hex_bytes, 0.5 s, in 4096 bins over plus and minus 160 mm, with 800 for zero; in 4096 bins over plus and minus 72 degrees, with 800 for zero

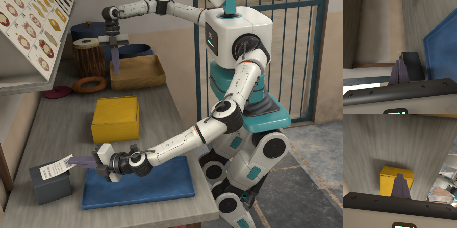R -288 622 1653, 2 97 -26, 100 1 9, 0. L -374 711 1069, -92 16 37, 22 97 11, 0. Base. Camera 803, -3 46 89, 100 6 0

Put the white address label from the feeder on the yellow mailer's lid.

800800800800800800FFEB2051A6C47F783080AFFF800800800
